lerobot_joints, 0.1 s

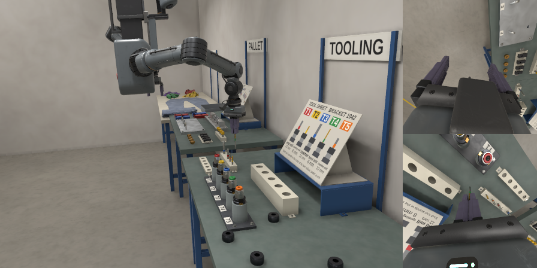R joints 106 56 -121 108 -70 3 91, 448 -334 1069, 0 0 -100, -75 66 0, 5. L joints 45 143 -75 131 -56 16 154, 100 581 1164, 0 0 -100, 91 -41 0, 94. Torso joints 567. Base. Camera 59 -1796 1446, 15 96 -25, 98 -16 -5
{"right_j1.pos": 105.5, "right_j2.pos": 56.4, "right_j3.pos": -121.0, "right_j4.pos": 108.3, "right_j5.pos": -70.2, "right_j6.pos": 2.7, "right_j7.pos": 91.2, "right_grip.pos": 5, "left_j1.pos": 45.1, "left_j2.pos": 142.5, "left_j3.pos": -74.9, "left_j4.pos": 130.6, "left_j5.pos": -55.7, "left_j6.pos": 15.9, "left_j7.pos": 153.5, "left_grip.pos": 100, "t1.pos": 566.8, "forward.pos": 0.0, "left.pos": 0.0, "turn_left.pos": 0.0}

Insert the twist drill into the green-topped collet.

{"right_j1.pos": 106.8, "right_j2.pos": 62.6, "right_j3.pos": -121.9, "right_j4.pos": 105.6, "right_j5.pos": -71.7, "right_j6.pos": 3.0, "right_j7.pos": 82.6, "right_grip.pos": 0, "left_j1.pos": 45.0, "left_j2.pos": 142.5, "left_j3.pos": -74.8, "left_j4.pos": 130.6, "left_j5.pos": -55.8, "left_j6.pos": 15.9, "left_j7.pos": 153.6, "left_grip.pos": 100, "t1.pos": 566.7, "forward.pos": 0.2, "left.pos": -0.2, "turn_left.pos": 0.0}
